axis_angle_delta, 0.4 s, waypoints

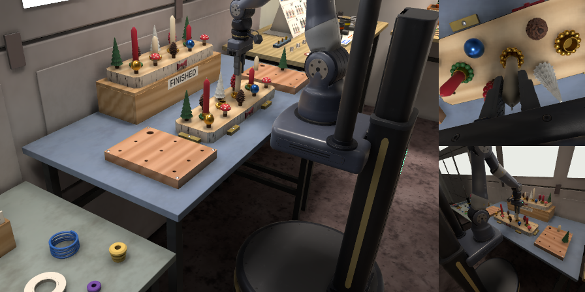R 400 -63 148, 0 0 -100, 2 100 0, 20. Base. Camera -281 1282 680, 42 -76 -49, -86 -50 4

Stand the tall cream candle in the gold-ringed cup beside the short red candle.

position: 0.0 0.0 -0.4; rotation: -0.65 0.59 0.48 0.2; gripper: 3.5
base: 0.0 0.0 0.0
